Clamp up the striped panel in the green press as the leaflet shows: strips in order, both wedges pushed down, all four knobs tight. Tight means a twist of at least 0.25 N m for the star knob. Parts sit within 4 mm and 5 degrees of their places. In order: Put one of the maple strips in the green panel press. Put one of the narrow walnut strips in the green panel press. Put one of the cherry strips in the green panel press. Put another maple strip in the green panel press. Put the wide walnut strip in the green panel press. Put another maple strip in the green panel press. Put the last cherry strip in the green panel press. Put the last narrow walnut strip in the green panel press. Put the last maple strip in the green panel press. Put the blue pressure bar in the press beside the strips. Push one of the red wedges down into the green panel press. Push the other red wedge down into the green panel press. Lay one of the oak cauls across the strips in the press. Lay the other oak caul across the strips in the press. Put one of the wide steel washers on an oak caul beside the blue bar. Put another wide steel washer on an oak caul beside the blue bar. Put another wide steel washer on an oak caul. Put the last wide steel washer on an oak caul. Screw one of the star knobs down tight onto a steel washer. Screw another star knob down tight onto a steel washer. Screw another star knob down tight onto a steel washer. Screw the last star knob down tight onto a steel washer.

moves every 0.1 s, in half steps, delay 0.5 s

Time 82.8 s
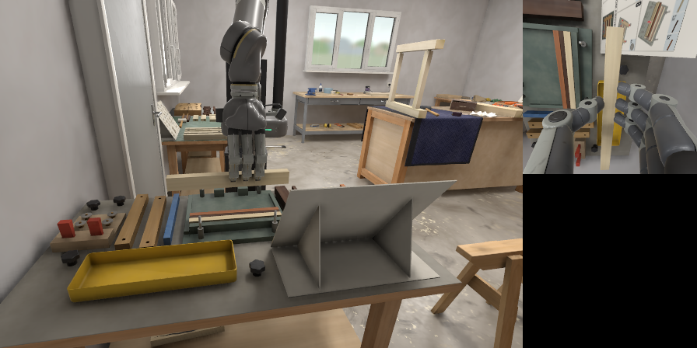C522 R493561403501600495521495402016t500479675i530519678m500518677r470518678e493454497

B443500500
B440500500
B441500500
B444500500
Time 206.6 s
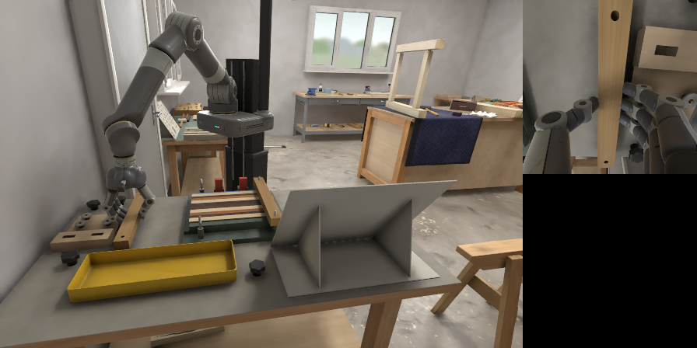C522 R397611441496600499403496478034t500470675i530527678m500527678r470527678e438473499

R608474513500502500500
R610474515
R608474516e566476527
R608476516503502500500e564478526
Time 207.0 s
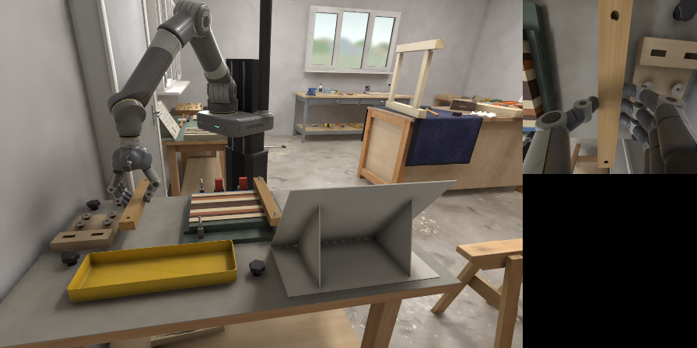C522 R408601443496600499403496478034t500470675i530527678m500527678r470527678e446463506

R605478516e552482529
R580480512e538486525
R553486509
R532492503
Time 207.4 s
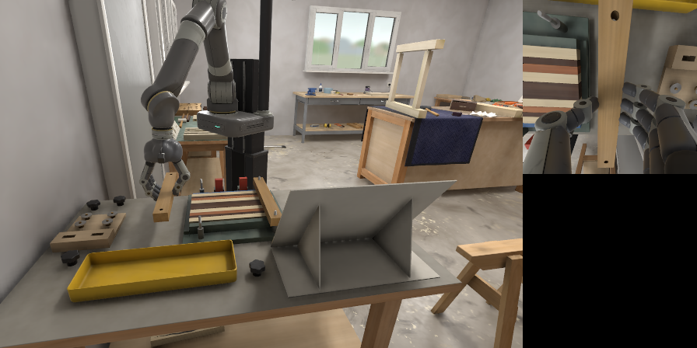C522 R432595446496600498402496479034t500470675i530527678m500527678r470527678e460456513

R518496502
hold
R501498501
hold
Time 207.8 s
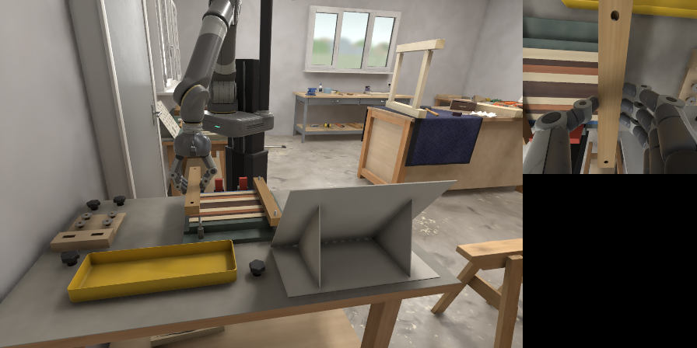C522 R451591449495600499402495480034t500470675i530527678m500527678r470527678e469453518

hold
hold
hold
hold
hold
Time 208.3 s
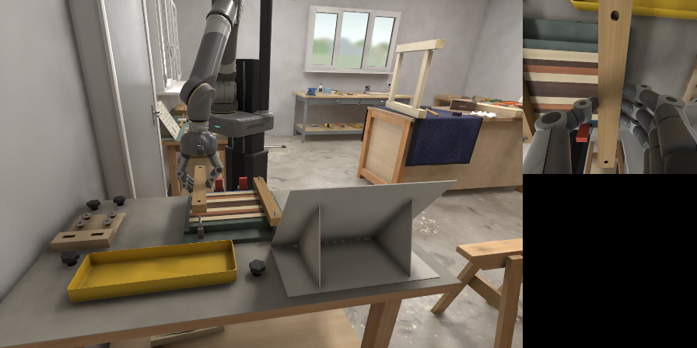C522 R453591449496600500402496480034t500470675i530527678m500527678r470527678e470452519

hold
R499516501
R499534501501502499500
R500534500
R500524500
R500526503
R501534501
R500538500
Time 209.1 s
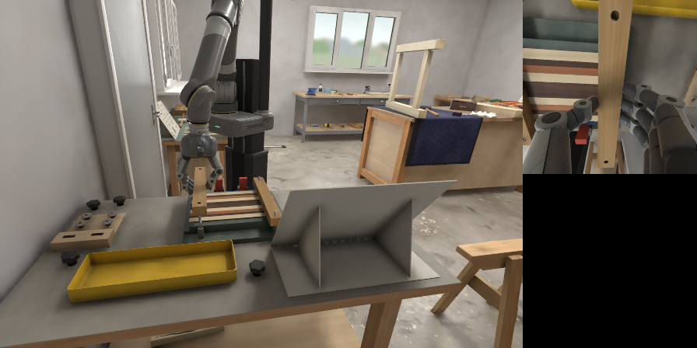C522 R453595450496600500402496480034t500470675i530527678m500527678r470527678e470454516

R500534500
R499518501
hold
hold
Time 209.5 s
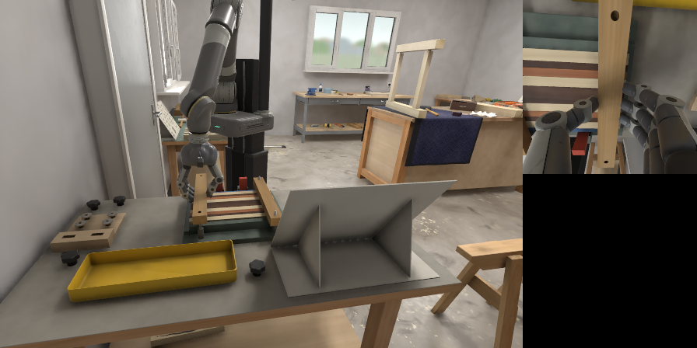C522 R453602450496600500402496481034t500470675i530527678m500527678r470527678e470458512

hold
R500502500t500513496i500493498m500493498r500493498
Rt500499500i500499500m500499500r500499500
Rt500499500i500501500m500501500r500501500
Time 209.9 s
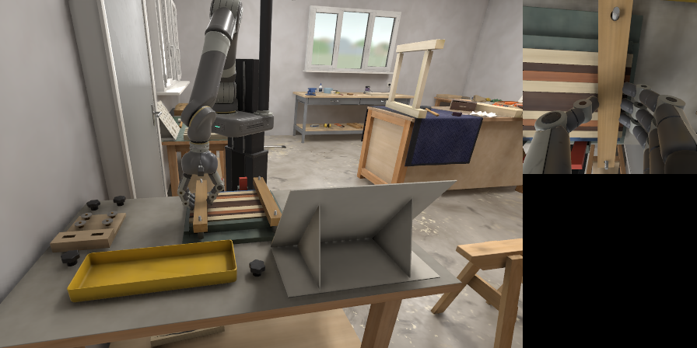C522 R453607449496600500402496481034t500470675i530527678m500527678r470527678e470460509

Rt500498500i500503500m500503500r500503500
Rt500498500i500504500m500504500r500504500
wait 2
Rt500499500i500501500m500501500r500502500
Rt500499500i500501500m500501500
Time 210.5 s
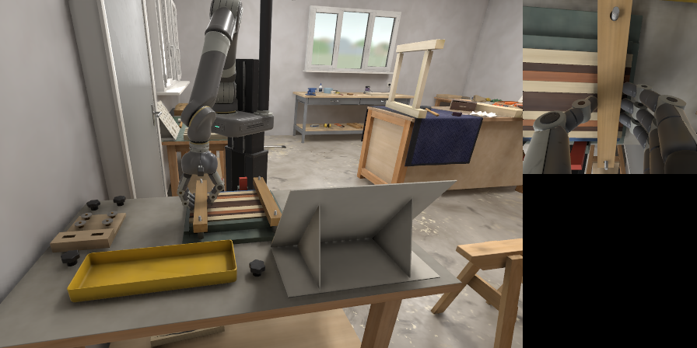C522 R453607449496600500402496481039t500467675i530530678m500530678r470530678e470460509

Rt500499500i500501500m500501500
Rt500499500i500501500m500501500
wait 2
R494466500500494500500t500504500i500495500m500495500r500495500
R486436499500484500500
R469446504500464500500r500495500
R452476503500444500500t500502500i500499500m500499500r500499500
R443496500501436499500t500509498i500496499m500496499r500496499
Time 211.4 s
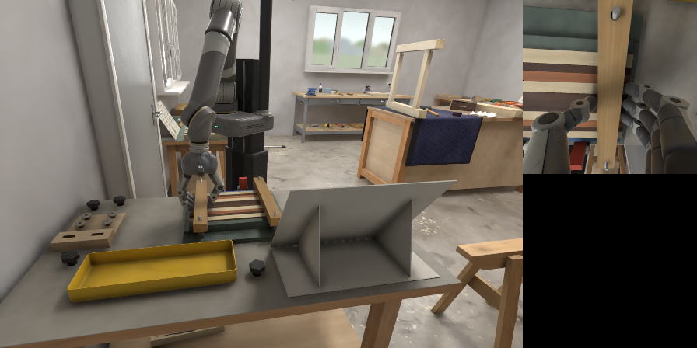C522 R453607449496600500402497481045t500465675i530533678m500533678r470533678e470461509

R442504501501432499500t500501500i500499500m500499500r500499500
R442506501500432497500t500506498i500496499m500496499r500495499
R442508501500432497500t500497502i500501501m500501501r500501501
R441508499500432500500
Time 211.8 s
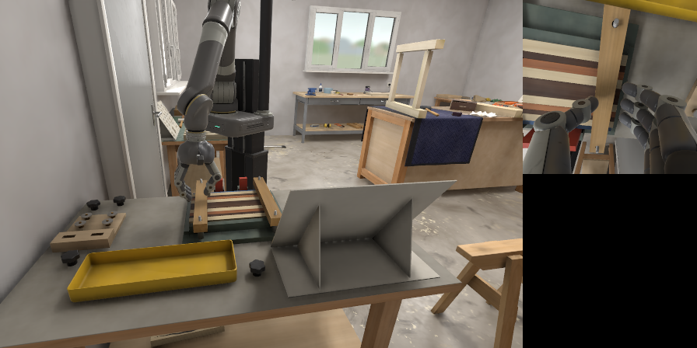C522 R448597450496600499408496461037t500469675i530528678m500528678r470528678e464454515

R442508501500432500500
R443508502500432500500t500499500r500501500
R440508502500432500500
R441506499500432500500
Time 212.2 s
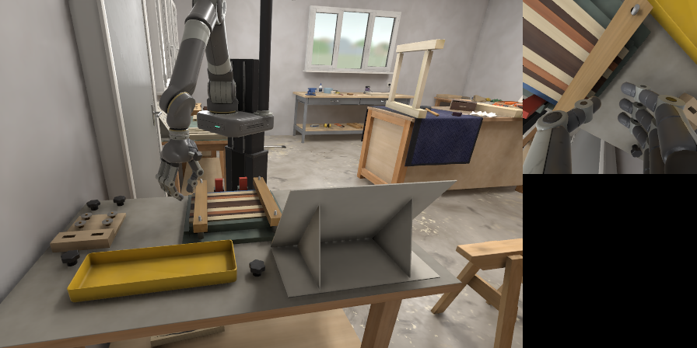C522 R435598450498600498441497420029t500473674i530526677m500526677r470525677e450455514

R442508501501432499500
R442508501500432500500
R442508501500432500500
R442508501500434500500
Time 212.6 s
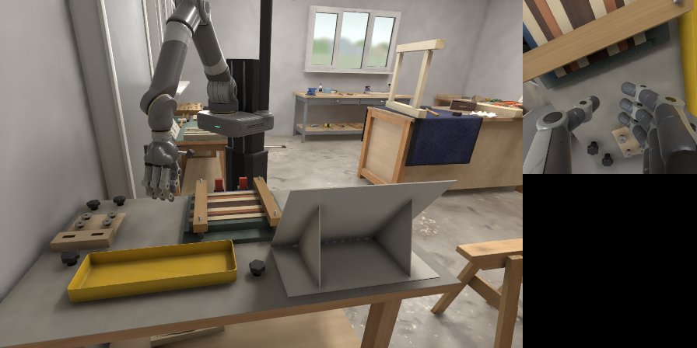C522 R422600450499600498491498400034t500470676i530527678m500527678r470527678e436456515

R442508501500432500500
R442508501500432500500
R441506499500432500500
R442508501500432500500
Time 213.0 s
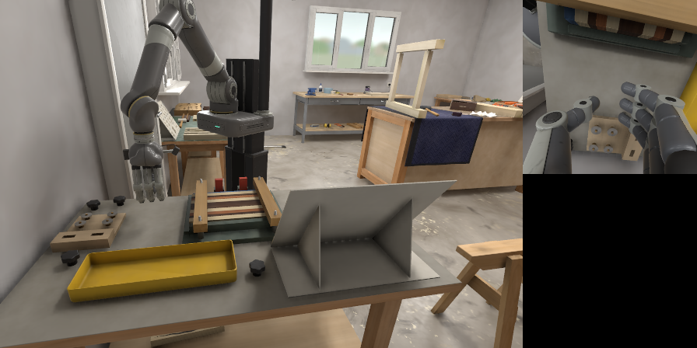C522 R409601450501600498543498410034t500470676i530527678m500527678r470527678e423460516

R442508501500432500500
R443508500500432500500
R445506501499434501500
R456506502499450501500
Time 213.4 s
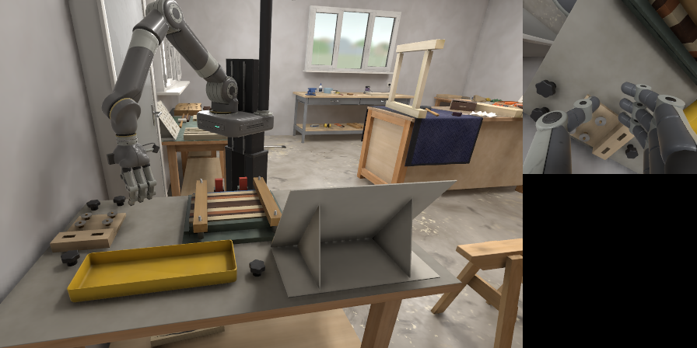C522 R396603450502600499583498444034t500470676i530527678m500527678r470527678e411465518

R472504501500466500500
R486502499501480501500
R492502500500490503500
R494500500499494501500
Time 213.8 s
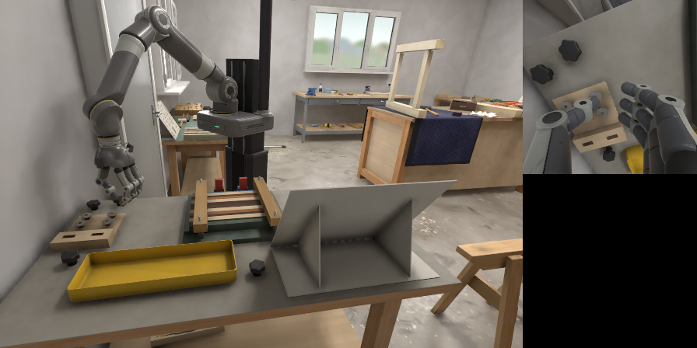C522 R381605450502600500600498500034t500470676i530527678m500527678r470527678e400471521

hold
hold
hold
hold
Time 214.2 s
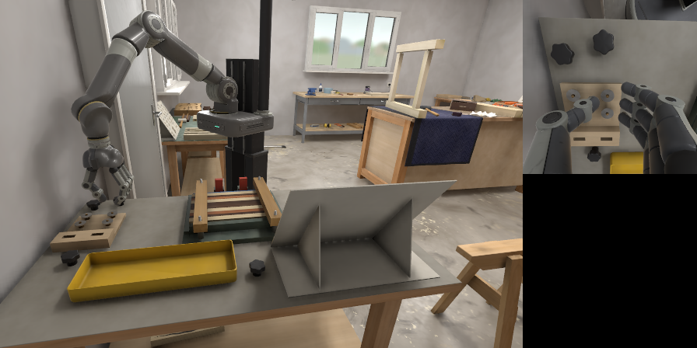C522 R377606450501600501598499518034t500470676i530527678m500527678r470527678e397473522

R500520500
R500542500
R500548500
R500544500
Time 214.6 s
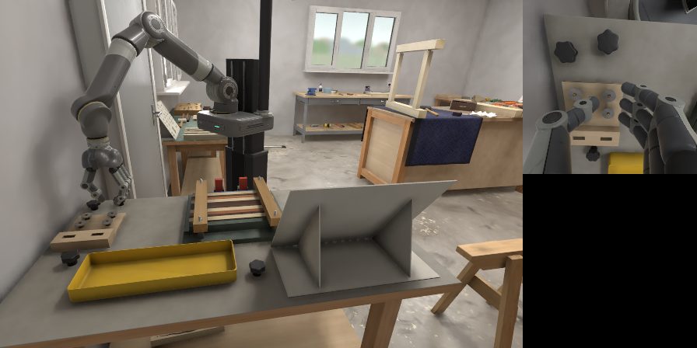C522 R377606450501600500598499520034t500470676i530527678m500527678r470527678e397473522

R501534501
R501526501
R500514500
hold
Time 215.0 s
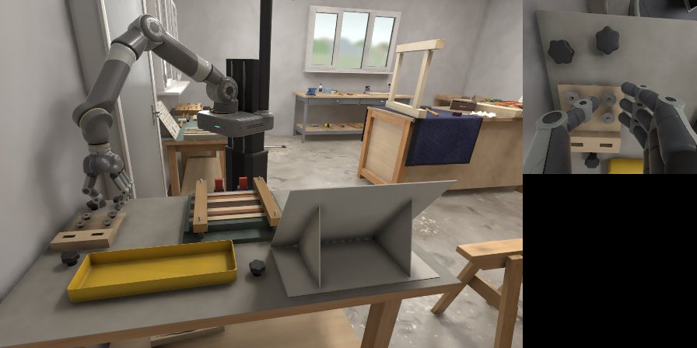C522 R376613450501600501598499519034t500470676i530527678m500527678r470527678e396477520

hold
Rt500503500i500495500m500495500r500495500
Rt500504500
Rt500504500i500494500m500494500r500495500
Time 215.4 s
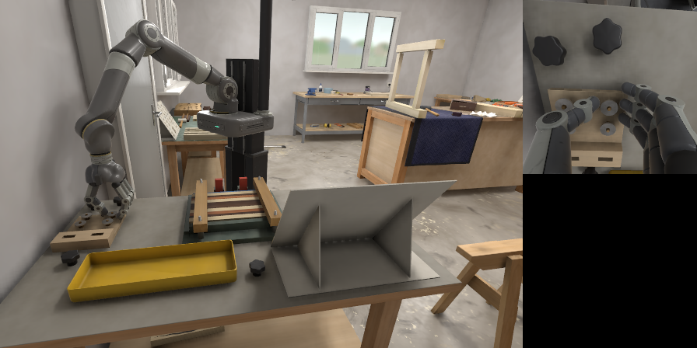C522 R376619450501600500598499519033t500471676i530527678m500527678r470527678e395481518

Rt500504500i500494500m500494500r500495500
Rt500504500i500494500m500494500r500495500
Rt500500501i500494500m500499500r500495500
Rt500499500i500494500r500495500
Ri500494500m500500499r500495500
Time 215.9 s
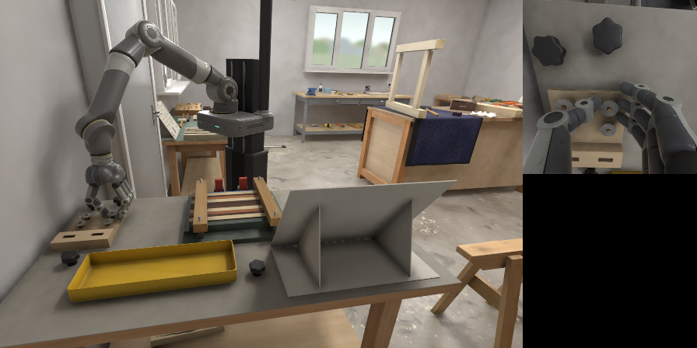C522 R376619450501600500598499519026t500474676i530523678m500523678r470523678e395481518

Ri500494500r500494500
Ri500494500r500494500
Rt500501500i500499500m500499500r500499500
Rt500504499i500499499m500497499r500499499
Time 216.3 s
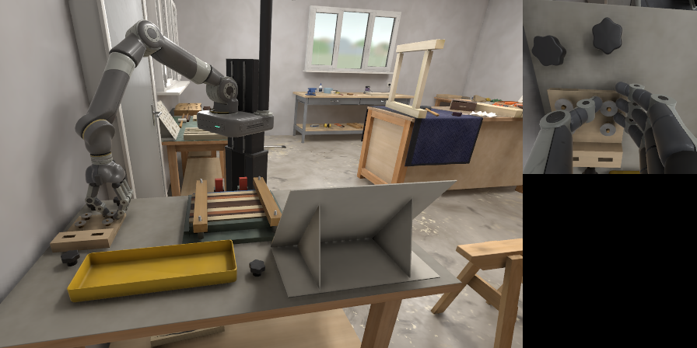C522 R377619450501600500598499519023t500475676i530515678m500521679r470517678e395481518

hold
Rt500504499r500498499
hold
hold
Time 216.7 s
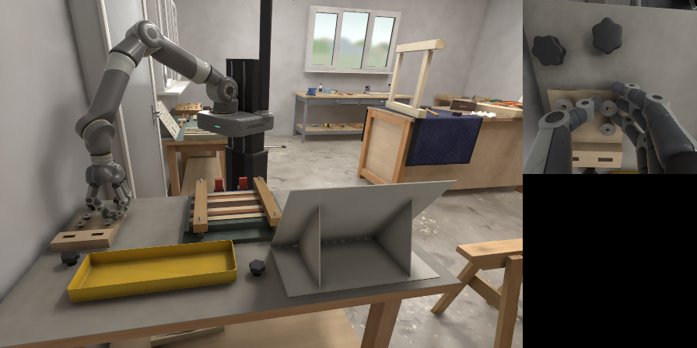C522 R377619450501600500598499519024t500474676i530509679m500521678r470513679e395481518

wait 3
R500502500t500504499
hold
Rm500497499
hold
R503500500
R503492500
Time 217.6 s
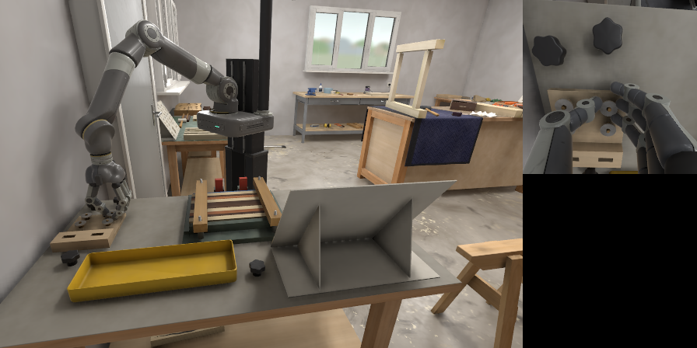C522 R376619450501600500598499519022t500475676i530509678m500520678r470513678e395481518

R500482500
R499462501
R501444501501500499500
R511424503
R526418511
R555438523e541438525
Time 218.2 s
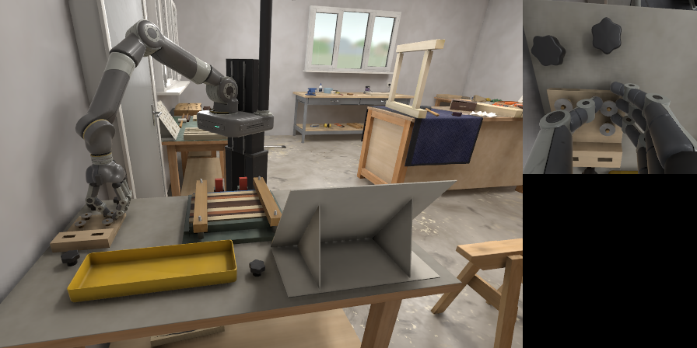C522 R377617450501600500598499519022t500475676i530509678m500520678r470513678e395480518

R583468533
R598486538
R604490541
R604492544
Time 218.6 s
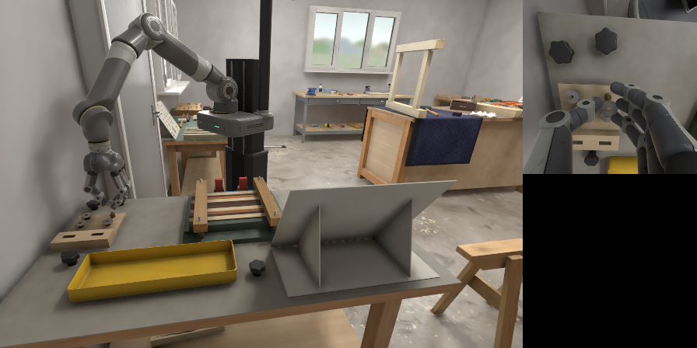C522 R378604450501600500598499520022t500475676i530509678m500520678r470513678e399469524

R605494543
R604494541
R604494541
R602494543
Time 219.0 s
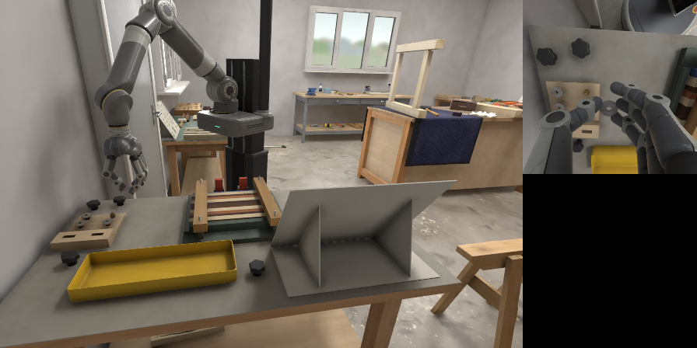C522 R397597458501600500598499519022t500475676i530509678m500520678r470513678e410458528

R602494543
R604494541
R605492543
R605492543
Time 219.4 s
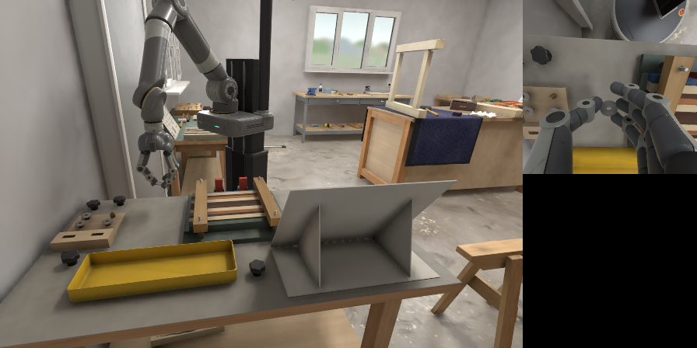C522 R424595469501600500598499519022t500475676i530509678m500520678r470513678e421450531

R602494543
R602494543
R604494541
R604494541
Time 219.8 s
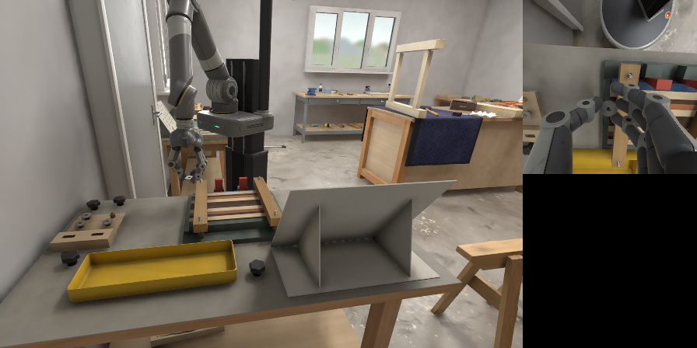C522 R447594479501600500598499519022t500475676i530509678m500520678r470513678e433444534

R604494541
R602494543
R598494541
R577494533
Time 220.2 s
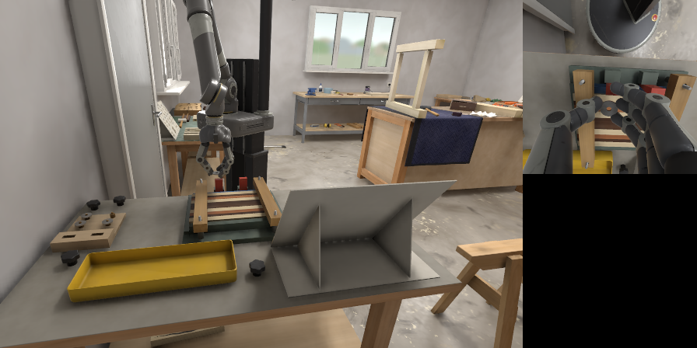C522 R470592488501600500598499519022t500475676i530509678m500520678r470513678e445441536

R553496520
R531498510
R517500507
hold
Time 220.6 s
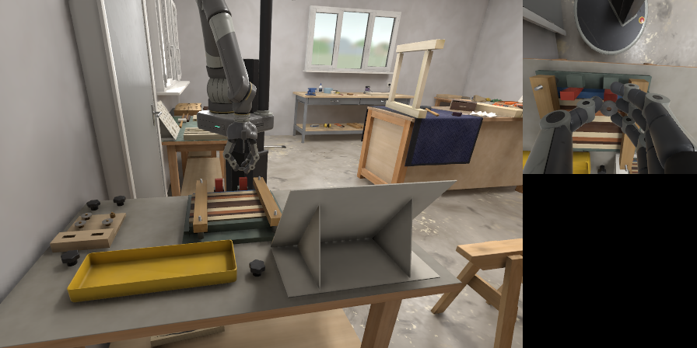C522 R493591498501600501598499519022t500475676i530509678m500520678r470513678e455440537

R501500501
hold
hold
hold
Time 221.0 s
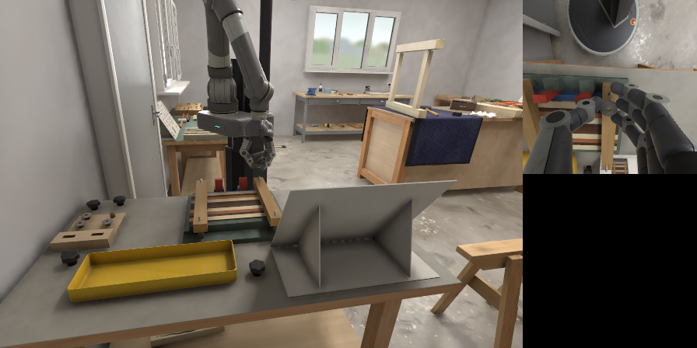C522 R501591501501600501598499519022t500475676i530509678m500520678r470513678e459440537

hold
hold
hold
hold
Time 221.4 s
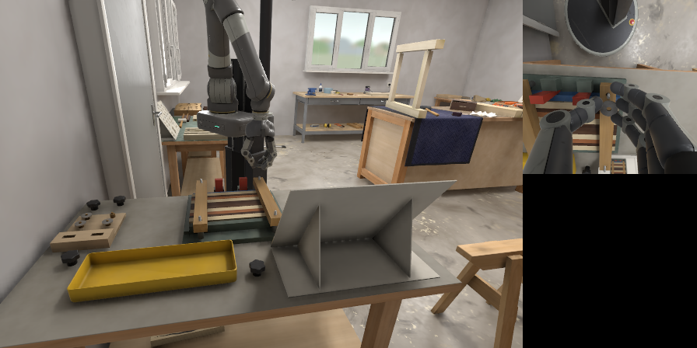C522 R502591501501600501598498519022t500475676i530509678m500520678r470513678e459440537

R500526500
R499550499
R499550499499500501500
R499536501
R498524504
R499514501
R499508499
hold
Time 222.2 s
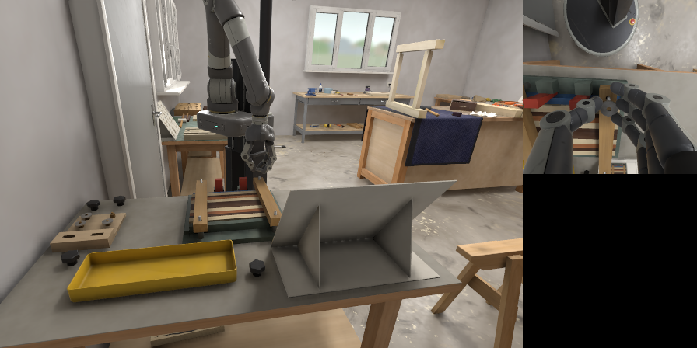C522 R502599501501600501598499520022t500475676i530509678m500520678r470513678e462444530

hold
Rt500502500m500498500r500500501
Rt500499500m500499500r500499500
Rt500499500i500502500m500502500r500502500
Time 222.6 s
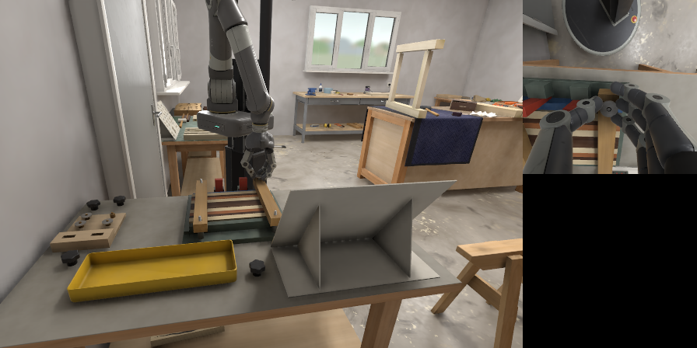C522 R502602501501600500598499520022t500475676i530509678m500520678r470512678e464445527

Rt500497500i500503500m500503500r500503500
Rt500496500i500505500m500504500r500505500
R500502500t500493500i500511500m500506500r500513501
Rt500496500i500515501m500504500r500516502
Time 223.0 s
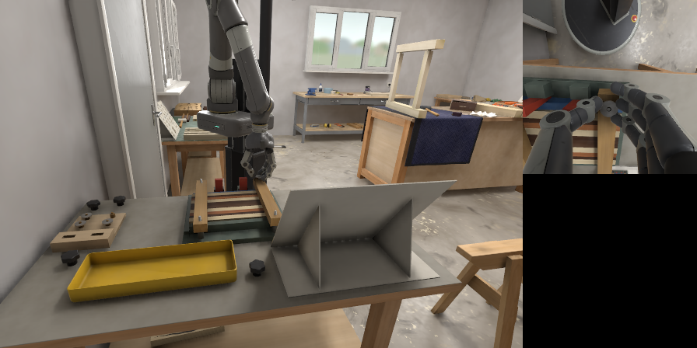C522 R502602501501600499598499520022t500475676i530509678m500521678r470512678e464445528

Rt500501500r500517502
Rt500502500i500507500r500515502
Rr500503501
Rr500497500
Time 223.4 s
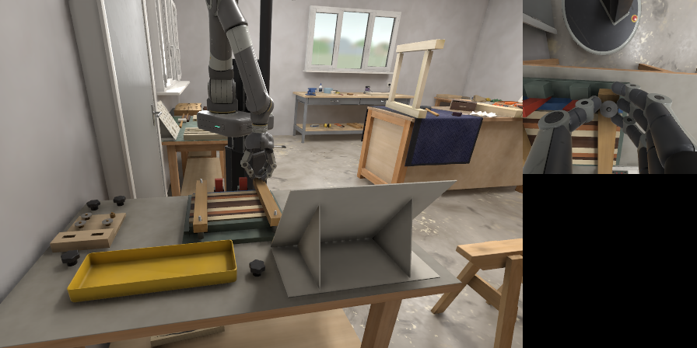C522 R501603501501600500598499520031t500470676i530515678m500525678r470516676e464445527

Rr500495500
hold
hold
R500476500i500501500
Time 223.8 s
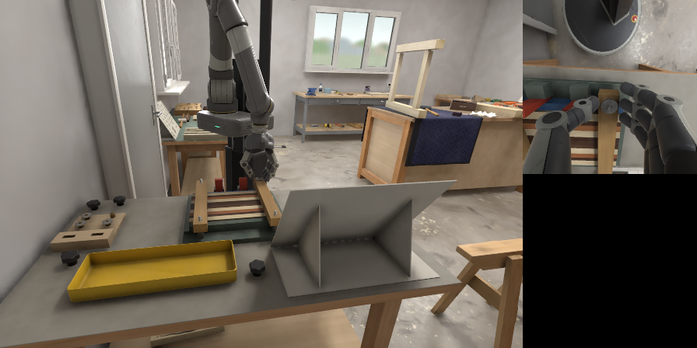C522 R502603501501600500598499520034t500470676i530526678m500527678r470532678e464446527

R497452500500502500500
R486448496500508500500
R469454490500518500500
R443474478501534499500
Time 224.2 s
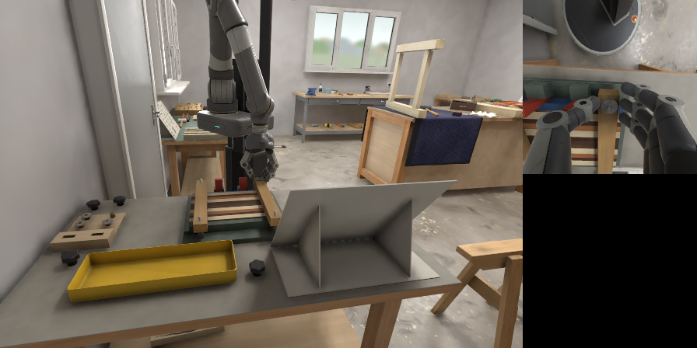C522 R502603501501600500598499520033t500470676i530527678m500527678r470528678e464445527

R418494468501550499500
R402502462500562500500
R395504460500566500500
R393504461500566500500
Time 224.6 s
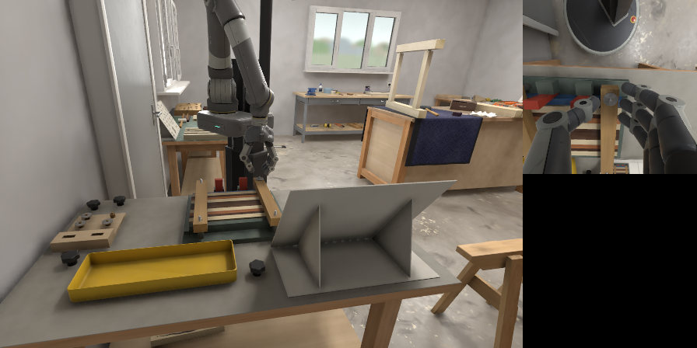C522 R499593501501600499599499515033t500470676i530528678m500527678r470527678e458440537

R390502461500566500500
R392502460500566503500
R393502461500566503500
R395502460499566501500
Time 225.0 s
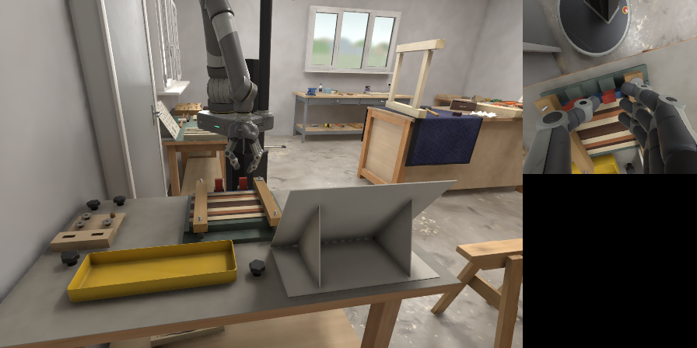C522 R478592492502600499595498468033t500470676i530528678m500527678r470527678e451439539

R393502458500566500500
R392502460500564500500e477516477
R392502460500564503500
R396502461500566503500
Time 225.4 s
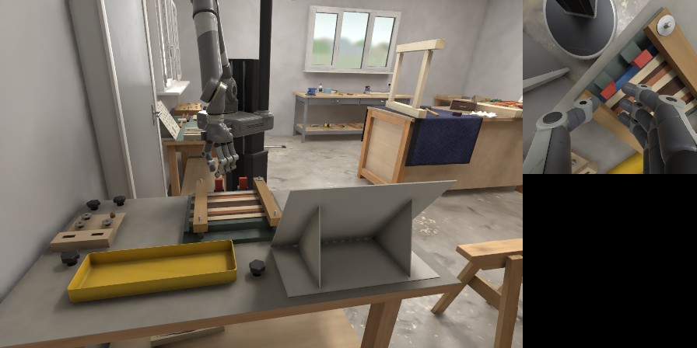C522 R453592483501600499566499425033t500470676i530528678m500527678r470527678e444440537

R395502460499566501500
R393504458499566501500
R395504460499564501500
R395502460499564501500
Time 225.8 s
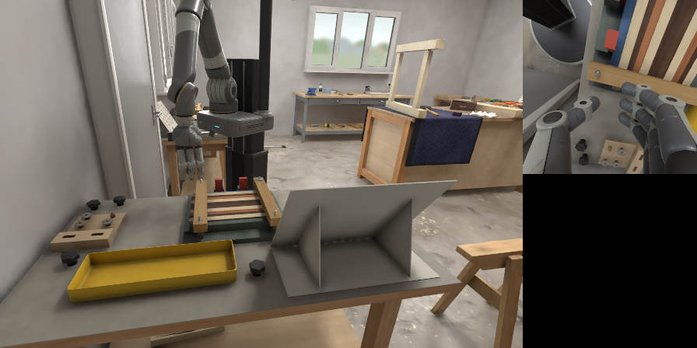C522 R429593474501600499520499402033t500470676i530528678m500527678r470527678e438444532

R392502460500566500500
R392502460500566500500
R392502460499566501500
R395502460500566503500
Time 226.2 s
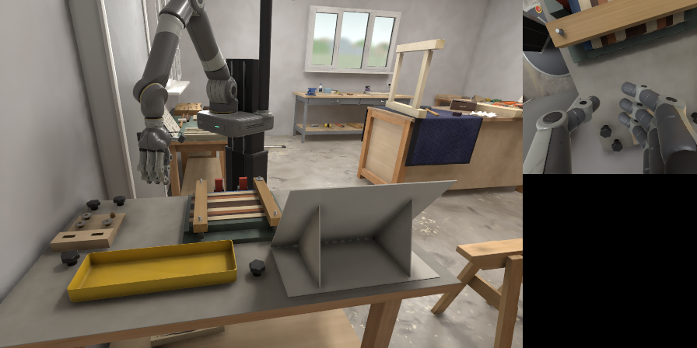C522 R408593466500600499475499403033t500470676i530528678m500527678r470527678e431450525

R396506461500564503500
R402520462499560501500
R414534467499552501500
R446544481499532501500
